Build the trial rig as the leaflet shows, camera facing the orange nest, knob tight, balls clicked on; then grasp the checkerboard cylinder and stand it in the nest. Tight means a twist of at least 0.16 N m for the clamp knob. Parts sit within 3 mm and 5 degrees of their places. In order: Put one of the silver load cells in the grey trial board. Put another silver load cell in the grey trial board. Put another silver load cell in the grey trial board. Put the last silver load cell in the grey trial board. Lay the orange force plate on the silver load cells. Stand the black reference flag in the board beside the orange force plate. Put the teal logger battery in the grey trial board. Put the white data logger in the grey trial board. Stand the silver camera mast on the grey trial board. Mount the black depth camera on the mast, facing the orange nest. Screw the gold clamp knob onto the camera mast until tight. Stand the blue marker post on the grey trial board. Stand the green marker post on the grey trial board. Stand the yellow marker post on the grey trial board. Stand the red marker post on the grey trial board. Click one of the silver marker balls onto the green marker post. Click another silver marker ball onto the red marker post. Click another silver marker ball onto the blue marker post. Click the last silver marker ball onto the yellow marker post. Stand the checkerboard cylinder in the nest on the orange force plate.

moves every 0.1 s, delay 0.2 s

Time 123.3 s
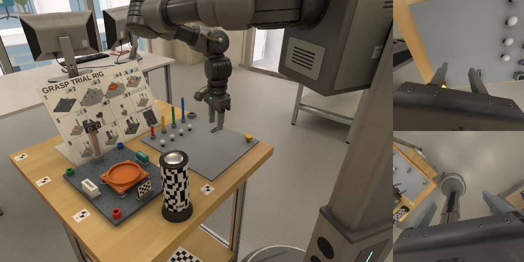C531 R631532500500600500594500534110e692458516 L525627465500600500452500588049e469530456

L550516511501484499500e547521534
L544516511501485500500
L537516509500488500500
L526515506500492500500
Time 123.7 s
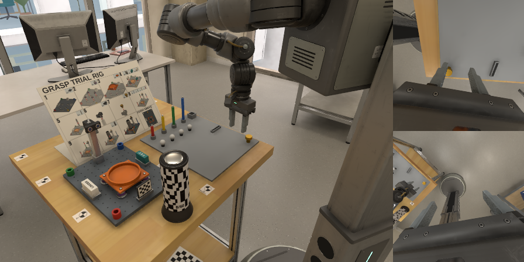C531 R631532500500600500594500534110e692458516 L548635470500600500431500573049e493541476

L515513503500495500500
L506510501
L502506500500499499500
hold
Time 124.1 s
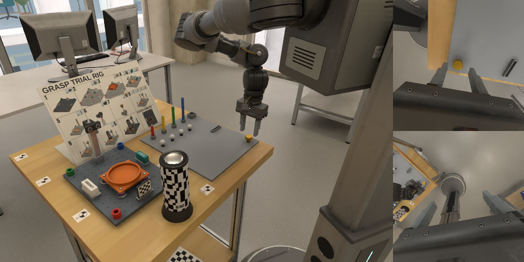C531 R631532500500600500594500534110e692458516 L556640472499600500425500566049e501546478

hold
hold
L499505500
L499510499
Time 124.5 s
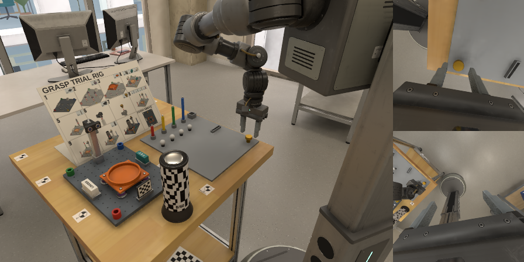C531 R631532500500600500594500534110e692458516 L556641472500600500425500566049e501547478

L499513498
L499512499501500500500
L499508499
L500504500
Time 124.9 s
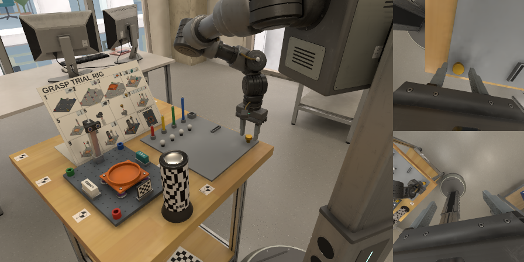C531 R631532500500600500594500534110e692458516 L556645471500600500425500566049e501550477

L501502500
hold
hold
L500500500500500500460
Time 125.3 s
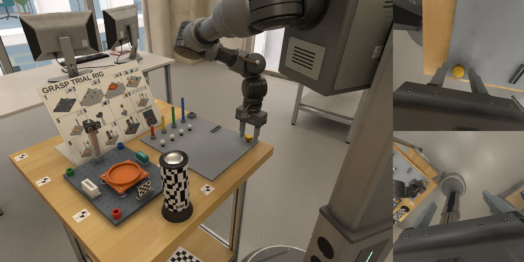C531 R631532500500600500594500534110e692458516 L556647471500600500425500566049e501552476

L500500500500500500460
L500500500500500500460
L500500500500500500465
hold
hold
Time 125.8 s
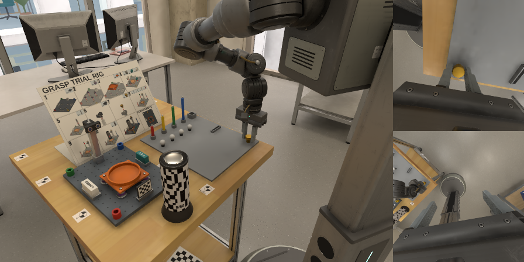C531 R631532500500600500594500534110e692458516 L556647471500600500425500566027e501552476

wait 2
L500494500
L500488500
L500486500
L500487500
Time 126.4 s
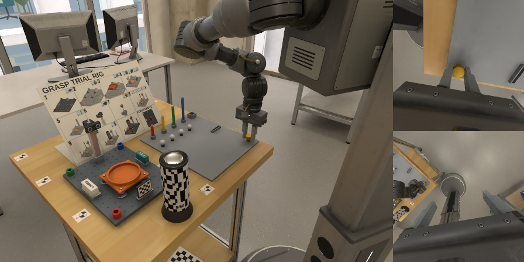C531 R631532500500600500594500534110e692458516 L556645471500600500425500566026e501551476

L500491499
L500495499
hold
hold
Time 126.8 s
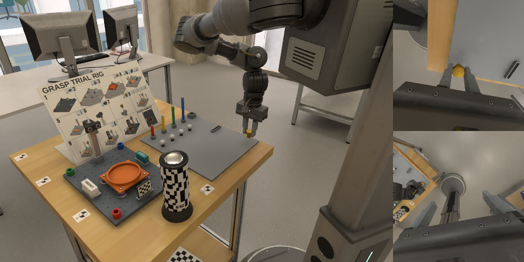C531 R631532500500600500594500534110e692458516 L556641471500600500425500566026e501548477

hold
L493497498500497500500
L483494496500494500500
L469489493500489500500e469487485
L458486490500484500500e459483477
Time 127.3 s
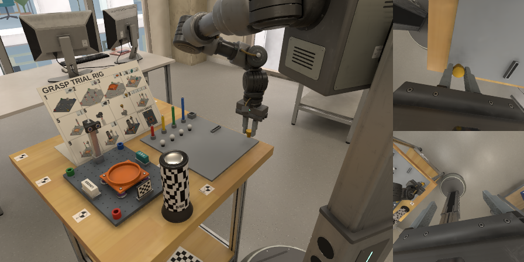C531 R631532500500600500594500534110e692458516 L555640471500600500424500565026e500547477

L451484487500481500500e452480469
L448483487500481500500e451478463
L448482487499481500500e454477458
L450482488499481500500e458477455
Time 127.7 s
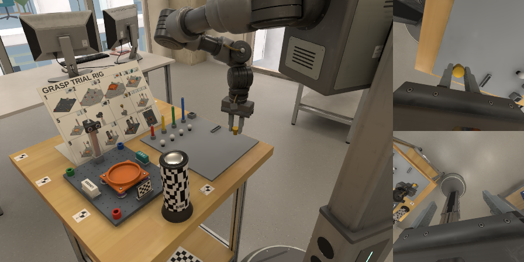C531 R631532500500600500594500534110e692458516 L539635468500600501412500548026e484541468

L449482488500480500500e460476449
L448483487500481500500
L449483487500481500500
L449483487500481500500
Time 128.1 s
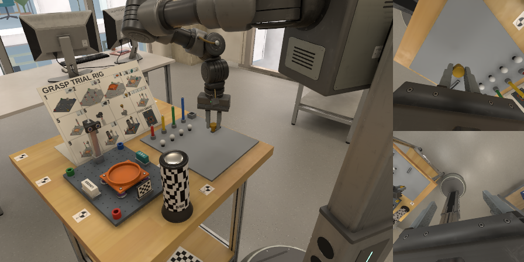C531 R631532500500600500594500534110e692458516 L517627463500600500402500521026e464531449

L449482488500481501500
L449482488500481501500
L450482488500481500500
L449483487500481500500
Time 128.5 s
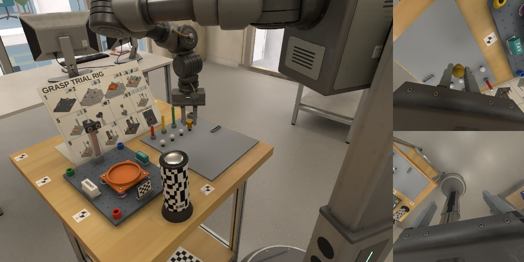C531 R631532500500600500594500534110e692458516 L493619457500600500401500489026e451521419

L448482487500480500500e496486457
L449483488499480501500
L450483488499481501500
L449482488500481501500
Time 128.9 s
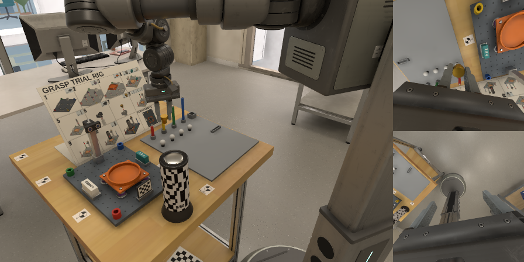C531 R631532500500600500594500534110e692458516 L471611452500600500408501462026e449516400

L448482488500481500500
L449482488500481500500
L449482488500480501500
L449483488499480501500
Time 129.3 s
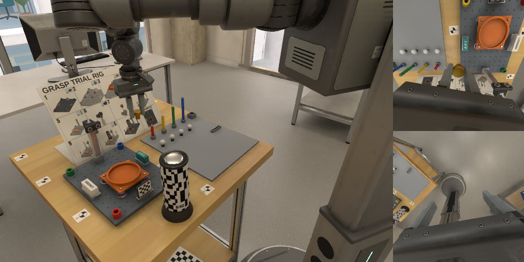C531 R631532500500600500594500534110e692458516 L452605447500600500420500441026e450515391

L450484488499481501500
L453487489500483501500
L460492491500485501500
L468498493499488501500
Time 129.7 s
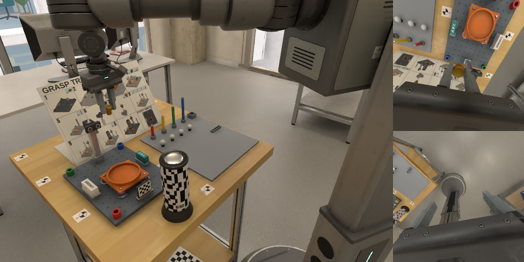C531 R631532500500600500594500534110e692458516 L431598442501600500440500420026e450514388

L481505496499493501500
L491510499500497501500
L497509500e501499502
L500506500
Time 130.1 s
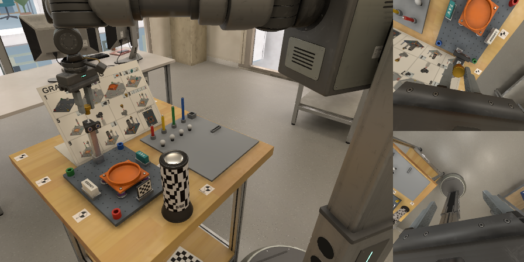C531 R631532500500600500594500534110e692458516 L417598439500600500455500411026e450514392

hold
hold
hold
hold
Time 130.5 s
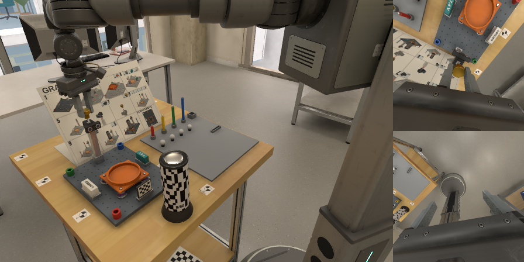C531 R631532500500600500594500534110e692457516 L416600439500600500455500410026e450514392

hold
L500499501
hold
hold
L500500500
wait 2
L501502500
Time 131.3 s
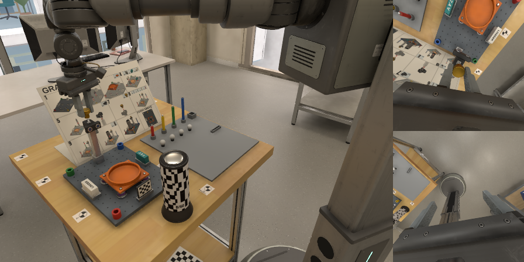C531 R631532500500600500594500534110e692457516 L416600439500600500455500411026e450514392

L501505500
L501507499
L500507499
L500506499
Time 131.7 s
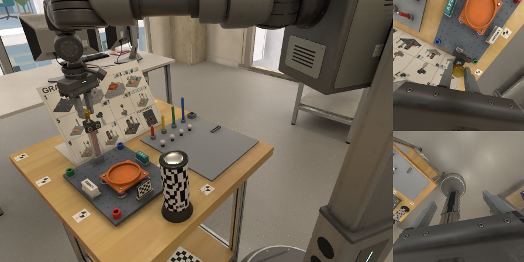C531 R631532500500600500594500534110e692457516 L416601439500600500455500411026e450514393

L500507499
L499507499
hold
hold
hold
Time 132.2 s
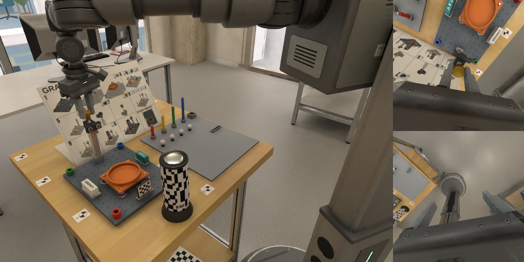C531 R631532500499600500594500534110e692457516 L417601439499600500455500411026e450514393

L499503499
L499499499
L499497499
L499495500
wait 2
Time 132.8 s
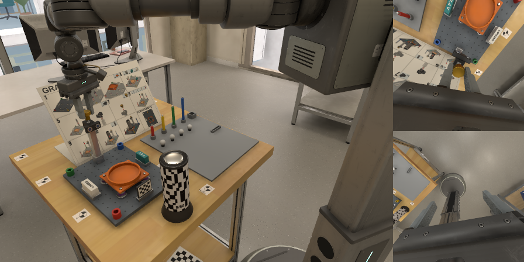C531 R630532500500600500594500534110e692457516 L416601439500600500455500411026e450514392

hold
hold
hold
hold
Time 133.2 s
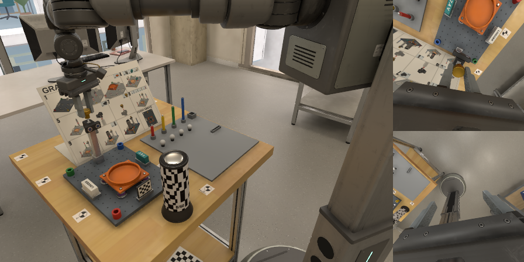C531 R631532500500600500594500534110e692457516 L416600439500600500455500411026e450514392

hold
L502502500
L502504500
L501506500
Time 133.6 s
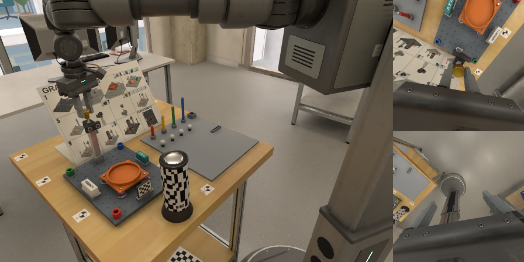C531 R631532500500600500594500534110e692457516 L416600439500600500455500411026e450514392

L500506500
L500504500
L500502500
hold
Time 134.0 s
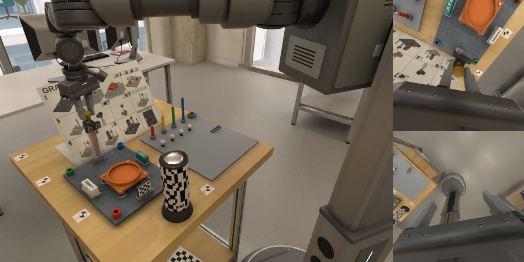C531 R631532500500600500594500534110e692457516 L416603439500600500455500411026e450514393

hold
hold
L500502500500511500500
L500502500500525500500
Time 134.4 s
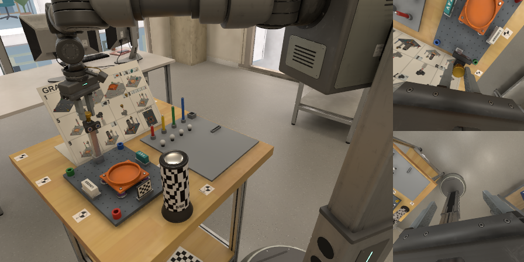C531 R631532500500600500594500534110e692457516 L417603439500600500455500411026e450515393

L500502500500541500500
L499502500500552500500
L499502500500558500500e500496502
L500502500500559500500
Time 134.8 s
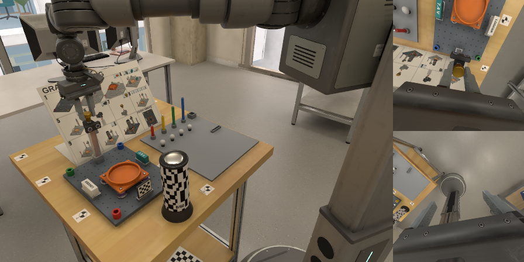C531 R631532500500600500594500534110e692457516 L417603439499600500422500437026e450515393

L500501501500560500500
L500501500500559500500
L500501500500559500500
L500501500500559500500
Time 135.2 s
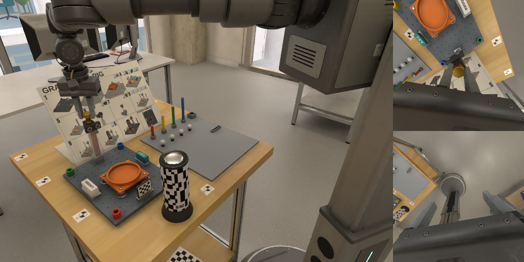C531 R631532500500600500594500534110e692457516 L417603439500600500400500507026e450513393

L500501501500559500500e501497502
L500501501500558500500
L500501500500559500500
L500501500501558500500
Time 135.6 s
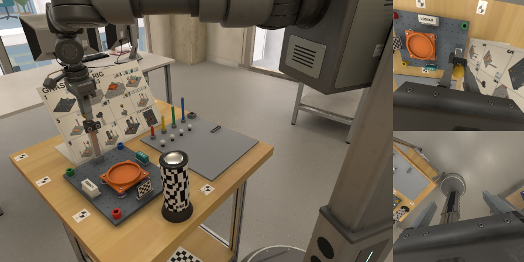C531 R631532500500600500594500534110e692458516 L417603439500600500448500586026e450512394

L501501500501558500500e501494499
L501501500501558500500
L500501500501559500500e499501497
L500501500501559500500
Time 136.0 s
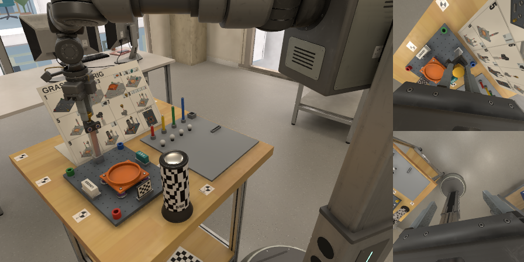C531 R631532500500600500594500534110e692458516 L417603439500600500520500598026e450511394

L500501500501559500500
L500501500501559500500
L500501500500558499500
L500501500500558499500
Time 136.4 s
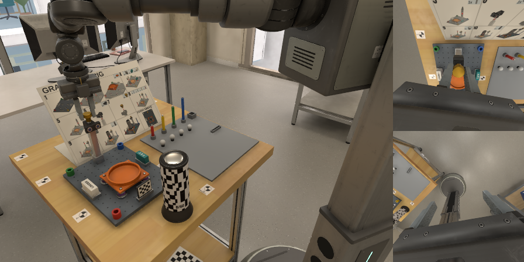C531 R631532500500600500594500534110e692458516 L417603439500600500587500549026e450511393

L500501500500558500500
L500501499500556500500
L500501499500546500500
L500501500500533500500
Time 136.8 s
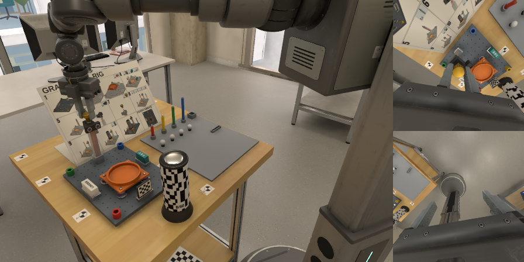C531 R631532500500600500594500534110e692458516 L417603439500600500590500457026e450511393

L500501500500518500500
L500501500500507500500
hold
hold
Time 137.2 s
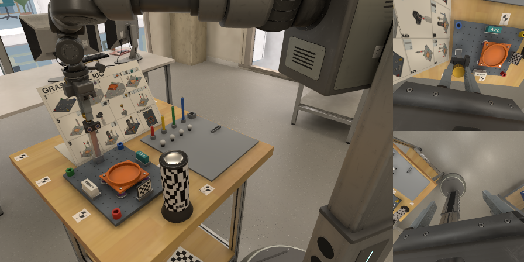C531 R631532500500600500594500534110e692458516 L417603439500600500565500424026e450511394

L500501500500499500515
L500501500500499500511
hold
hold
L500500500500498500500
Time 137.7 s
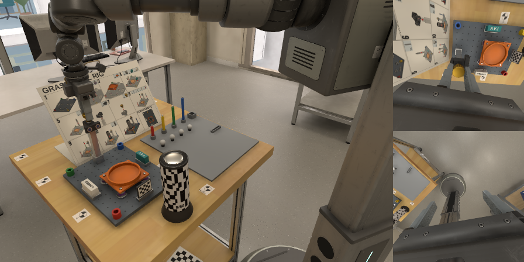C531 R631532500500600500594500534110e692458516 L417603439500600500565500424032e450511394

L500500499500488500500
L501499500500475500500
L501499500500459500500
L500500500500447500500
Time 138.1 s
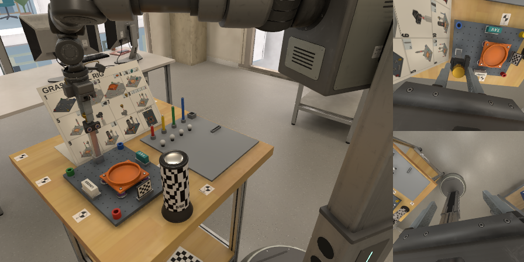C531 R631532500500600500594500534110e692458516 L417603439500600500570500429037e450511394

L500500500500441500500
L500500501500440500500
L500500500500440500500e500500499
L501500500500440500500
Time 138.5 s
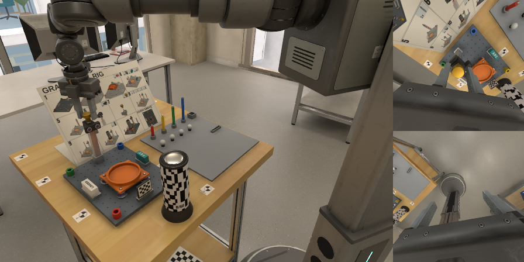C531 R631532500500600500594500534110e692458516 L417603439500600500600500491037e450512393

L501499501500441500500
L500500500500440500500
L500500500500440500500
L500500500500440500500
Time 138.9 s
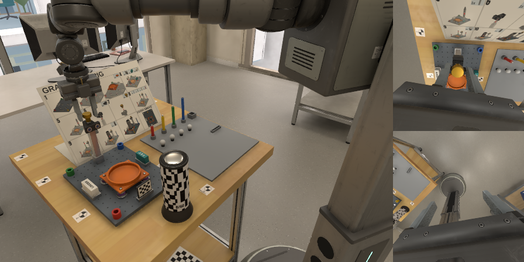C531 R631532500500600500594500534110e692458516 L417603439500600500563500578037e450513393

L500500500500440500500e500500499
L500500500500441500500
L500499501500440500500
L500500500500439500500
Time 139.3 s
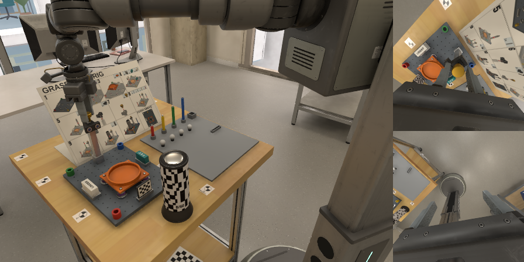C531 R631532500500600500594500534110e692458516 L417603439500600500491500600037e450514393

L500500500500440500500
L500500500500440500500
L499500500500440500500e499499501
L500500499500441500500
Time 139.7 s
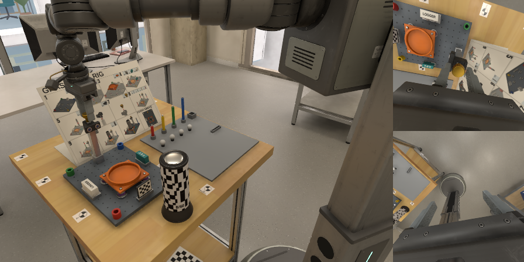C531 R631532500500600500594500534110e692458516 L417603439500600500418500557037e450515392

L500499500500441500500
L500500499500441499500
L500500500500440499500
L501500500500440500500
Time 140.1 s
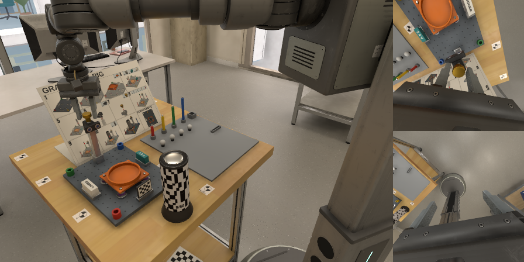C531 R631532500500600500594500534110e692458516 L416603439499600500403499474037e450515392

L501500499500441500500
L500500499500443500500e500499499
L500500500500452500500
L501499501500464500463
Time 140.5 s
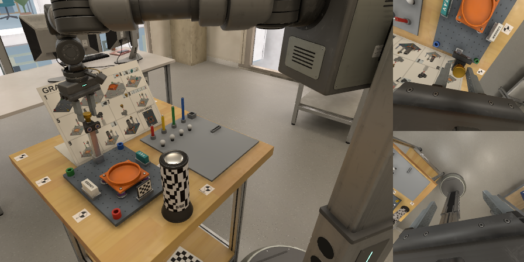C531 R631532500500600500594500534110e692458516 L416603439500600500467500406037e450516392

L501500500500481500500
L500500500500494500500
hold
hold
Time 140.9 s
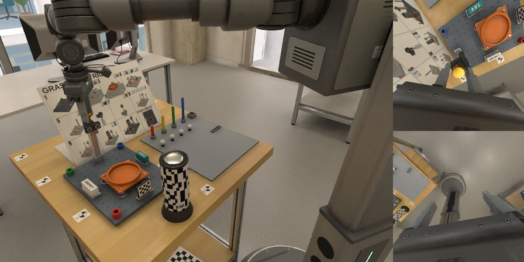C531 R631532500500600500594500534110e692458516 L417603439500600500510500400035e450517392

hold
L500499500500502500500
L500499500500512500500
L500500500500525500500
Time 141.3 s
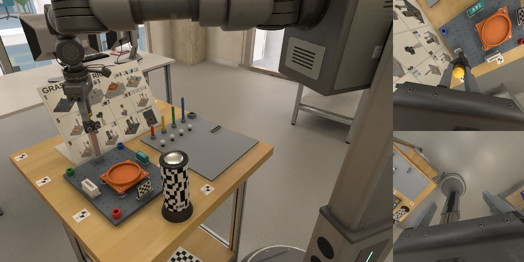C531 R631532500500600500594500534110e692458516 L416603439500600500509500400026e450517392

L500500500500541500500
L500500500500554500500
L500500500500559500500
L500500501500560500500e500495501
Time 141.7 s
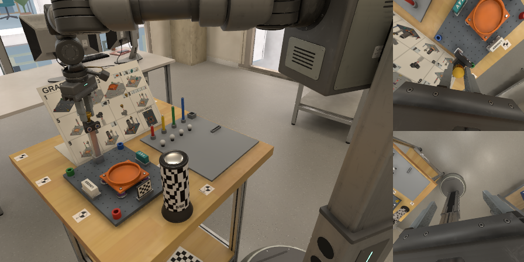C531 R631532500500600500594500534110e692458516 L416603439500600500456500410026e450517392

L500500501500561500500
L500500501500560500500
L500500501500560500500
L500500501500561500500
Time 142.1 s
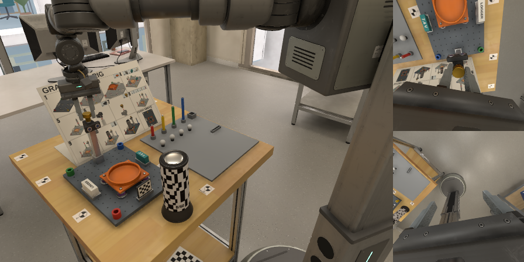C531 R631532500500600500594500534110e692458516 L416603439500600500406500466026e450515393

L500500500501560500500
L501500500501559500500
L501500500501560500500e500495498
L501500500500561500500
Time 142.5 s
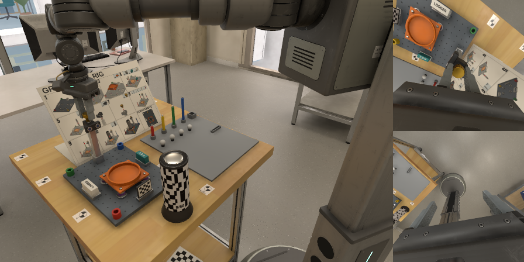C531 R631532500500600500594500534110e692458516 L416603439500600500414500551026e450515393

L500500501500561500500
L500500501501559500500
L500500500501560500500
L501500500501560500500
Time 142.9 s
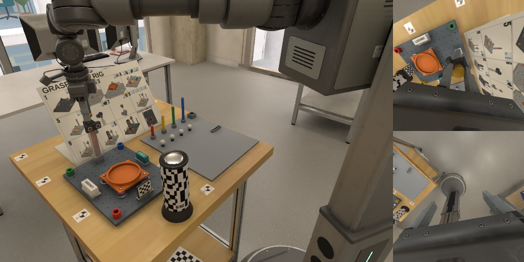C531 R631532500500600500594500534110e692458516 L417603439500600499485501599026e450514394

L501500500501560500500
L501500500501561500500e501496498
L500500500501561500500
L500500500501561500500
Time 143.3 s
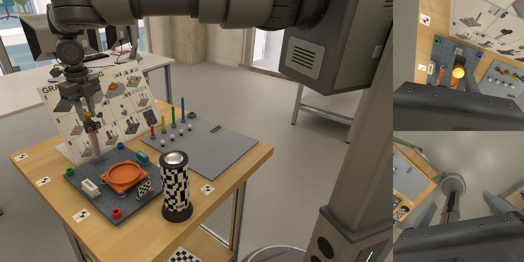C531 R631532500500600500594500534110e692458516 L417604439500600499566500575026e450514393

L500500500500560499500
L500500500500561499500
L501500500500561499500e500495501
L501500499500558500500
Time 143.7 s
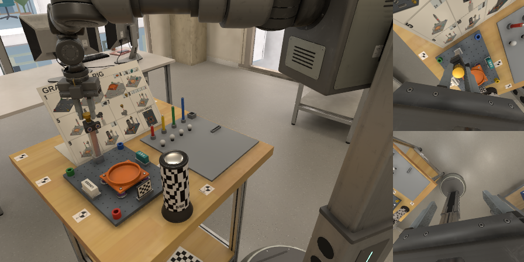C531 R631532500500600500594500534110e692458516 L417604439500600500600500496026e450512393

L500500499500548500500
L500500499500535500500
L500500500500519500500
hold
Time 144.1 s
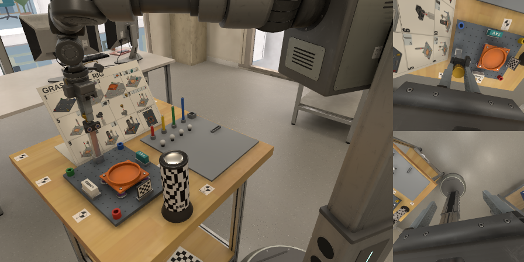C531 R631532500500600500594500534110e692458516 L417604439500600500570500428026e450511393

hold
hold
L500500500500500500514
L500500500500500500511
hold
